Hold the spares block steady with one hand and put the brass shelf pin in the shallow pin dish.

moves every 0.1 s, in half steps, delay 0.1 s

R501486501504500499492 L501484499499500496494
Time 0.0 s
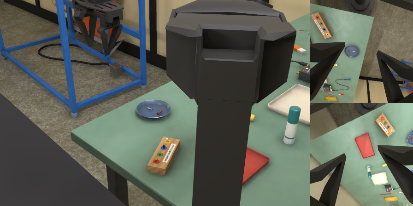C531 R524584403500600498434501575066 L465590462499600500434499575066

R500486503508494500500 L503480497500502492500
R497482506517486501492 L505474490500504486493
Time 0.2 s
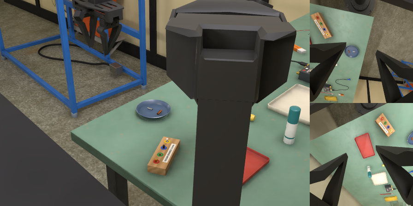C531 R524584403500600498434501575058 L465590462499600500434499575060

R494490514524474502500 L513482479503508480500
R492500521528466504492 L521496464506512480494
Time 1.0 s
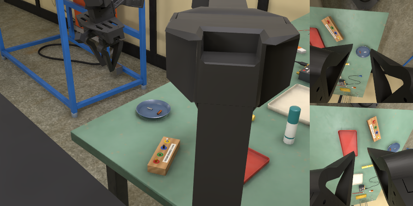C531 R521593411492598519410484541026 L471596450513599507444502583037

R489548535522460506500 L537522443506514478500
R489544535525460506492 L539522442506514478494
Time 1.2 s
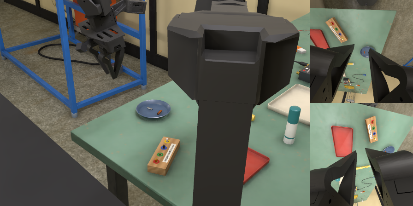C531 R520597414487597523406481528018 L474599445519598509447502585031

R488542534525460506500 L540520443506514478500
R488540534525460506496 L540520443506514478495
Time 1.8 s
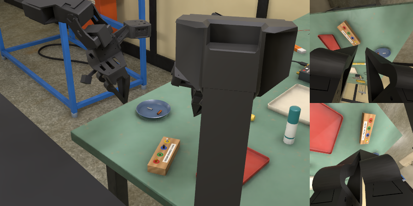C531 R516608422472590533404475487000 L481608433533593513457503590017

R486536532527462508500 L541522448506514478500
R488536534525462506500 L543522449506514478500
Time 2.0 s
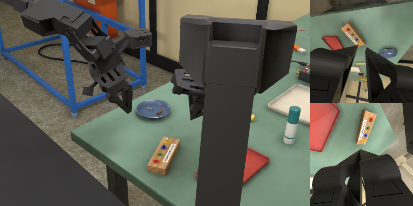C531 R515612424466587536407475473000 L484611429538591513461503592017

R486534535525462506500 L544522450506514478500
R483532535525460506500 L544524453506516478500
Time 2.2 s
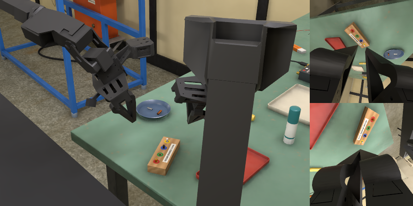C531 R514616426460584536412475460000 L486615425543589514464502593017

R483526538527462508500 L544526456506516478500
R483526535527462508500 L544526462506516478500
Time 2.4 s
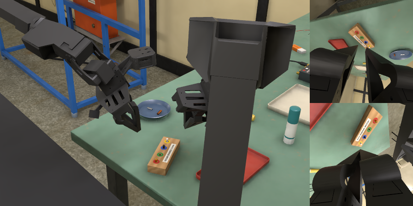C531 R512620428455581536418477448000 L489618422547587514468502595017

R484524529524466508500 L538524470505512479500
R488520525520472506500 L532522478503510483500
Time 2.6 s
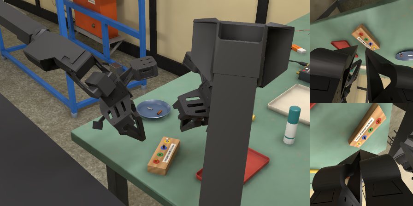C531 R510623430449578536425479437000 L492622419552584514472501596017

R491510520514480506500 L523514487502508487500
L517506492502506490500
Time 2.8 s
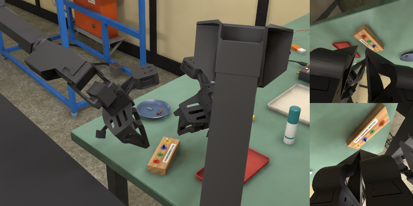C531 R509626430445576535430481432000 L493625418554583514474500596017

R500490514508494503500
L506494497
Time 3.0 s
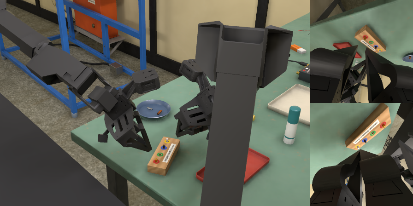C531 R508627431443575533433481428000 L495626418557581514476500597017

R504484513506500500500 L503492497500502497500
hold
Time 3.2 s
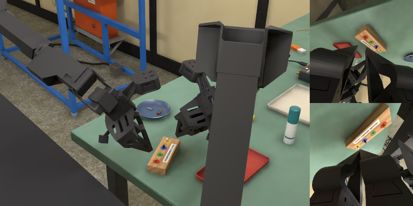C531 R508627431442574534434481427000 L495627418557581514476500597017

hold
R497492514507500499500 L507490499
R487502521510496496500 L511492500
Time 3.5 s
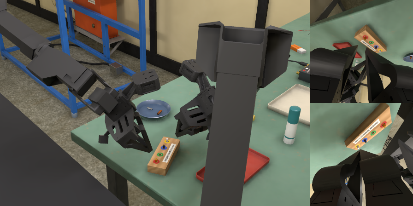C531 R508627431442574534434481428000 L495627418557581514476500597017

R481518523513496496500 L520498503499500499500
R478532521510496496500 L528506507
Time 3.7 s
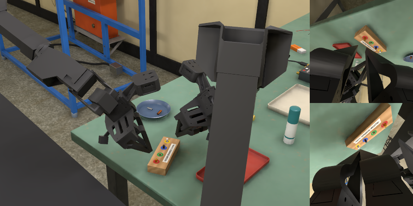C531 R508628432442574534434482427000 L495628418557581514476499597017

R484532515 L531508509497498497500
R493526507 L525508506
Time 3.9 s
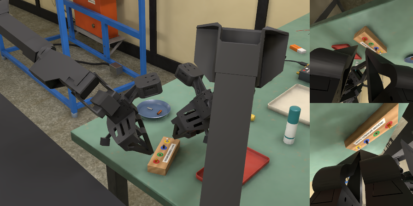C531 R506631433443574535435486425000 L496629419556581515476499597017

R499516501 L520500501
R500510500500500500500 L516492496
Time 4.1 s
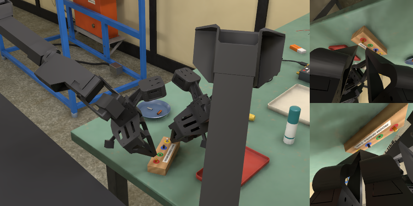C531 R506634434443574536435486425000 L497632420556582515475499597017

R500506500 L513484493497500494500
R500506497499500499500
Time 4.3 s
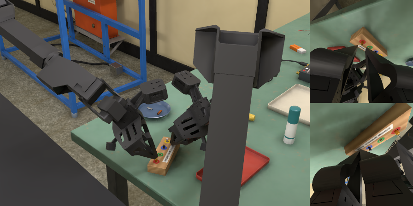C531 R506635434443574536435486425000 L498633420555582515476498597017

R500508497
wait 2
L511480495
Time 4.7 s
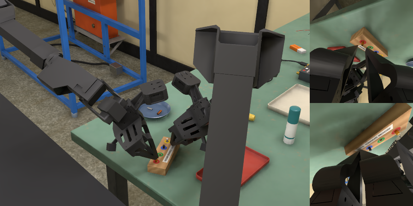C531 R506635434443574536435486425000 L498633420556582515475499597017

L513480496
L516484496
L516488496
L514496498
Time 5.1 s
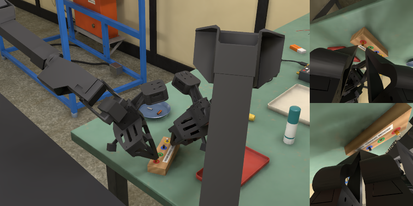C531 R506635434443574536435486425000 L498634420556582515475499597017

L511498500
L510496499
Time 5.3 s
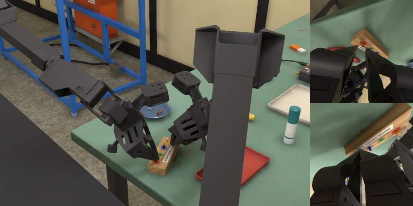C531 R506635434443574536435486425000 L498635420556582515475499597017

L510494499
hold
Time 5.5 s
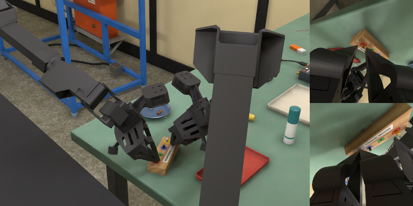C531 R506635434443574536435486425000 L499635420556581515475499597017

hold
hold
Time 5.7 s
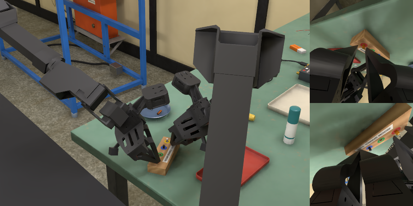C531 R506635434443574536435486425000 L499636420556581515475499597017

L506488500500500497483
hold
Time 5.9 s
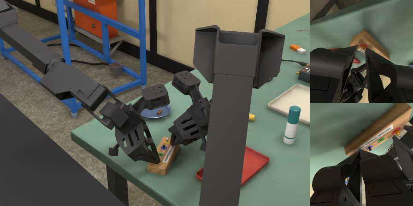C531 R506635434443574536435486425000 L499636420556581515475499597017

hold
hold
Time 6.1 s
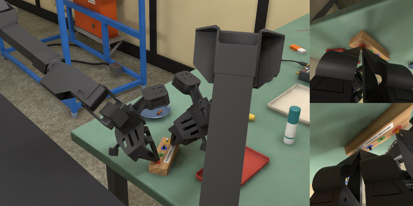C531 R506635434443574536435486425000 L499636420556581515475499597004

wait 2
L510466496497500494500
L513444493496500493500
L512426492
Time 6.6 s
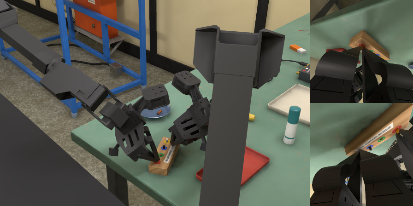C531 R506635434443574536435486425000 L499636420556581515475499597004

L513408491495500491500
L514394492
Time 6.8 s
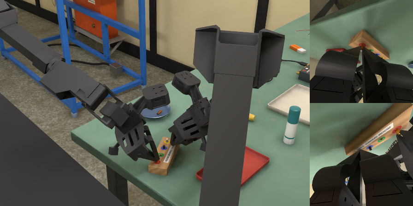C531 R506635434443574536435486425000 L499636420555582516476498597004

L514384495
L508388506492502491500
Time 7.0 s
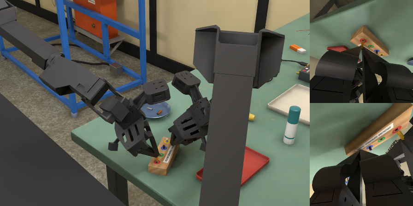C531 R506635434443574536435486425000 L499632420555582516476498597004

L498398524493502496500
L487410559493504504500
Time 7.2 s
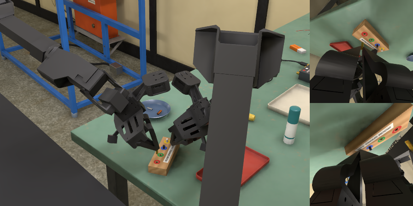C531 R506635434443574536435486425000 L499627420556582514477499597004

L474428593493504512500
L472440617492504515500
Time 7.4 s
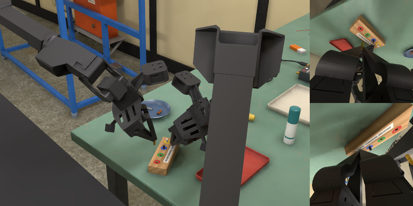C531 R506635434443574536435486425000 L497624424553584513479498598004

L476450627491504517500
L479460627491504517500
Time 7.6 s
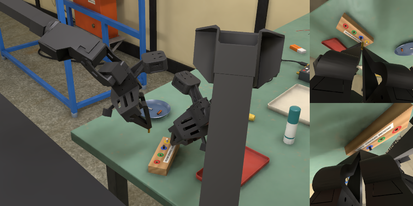C531 R506635434443574536435486425000 L495623431549587512480497598004

L483468625490506518500
L492480623491504520500
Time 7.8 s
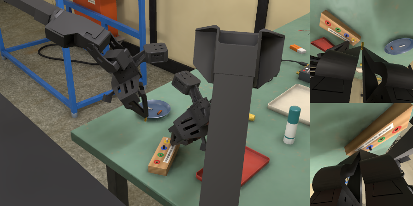C531 R506635434443574536435486425000 L492622444541591510483497598004

L502490622492504521500
L509504618494504522500
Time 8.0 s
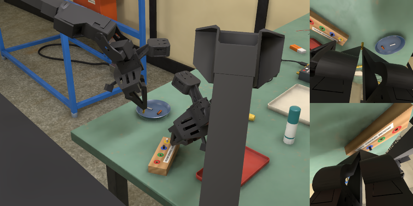C531 R506635434443574536435486425000 L491624454535594508485497599004

L518518610492504521500
L523532588494504520500
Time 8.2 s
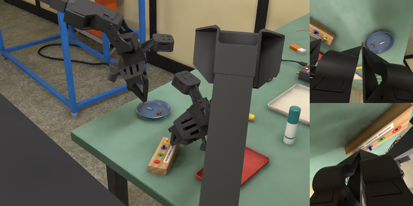C531 R506635434443574536435486425000 L491624464528596506487497599004

L523534563494502514500
L519520532497502508500
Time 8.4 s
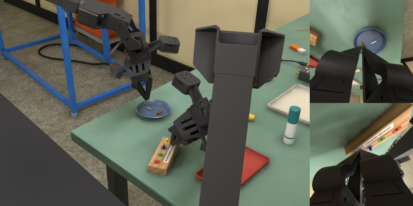C531 R506635434443574536435486425000 L492629472521598504489498599004

L515508508497502503500
hold
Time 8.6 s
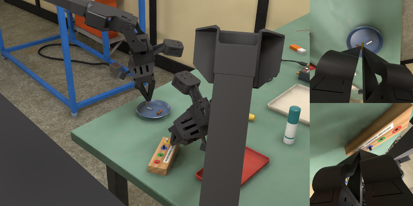C531 R506635434443574536435486425000 L493632475518598504489498599004

hold
hold
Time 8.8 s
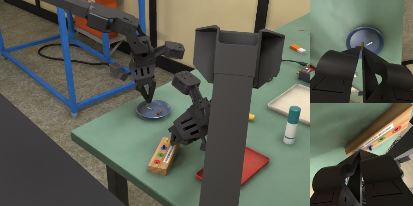C531 R506635434443574536435486425000 L493633475517598503489499599004

hold
L509490497
L509498495
L506510495
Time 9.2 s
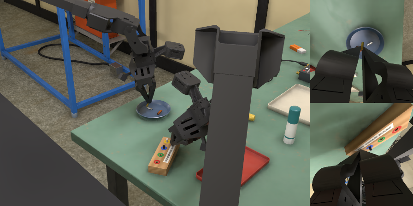C531 R506635434443574536435486425000 L493633475517598503489499599004

L503520494
L500522494499500499500
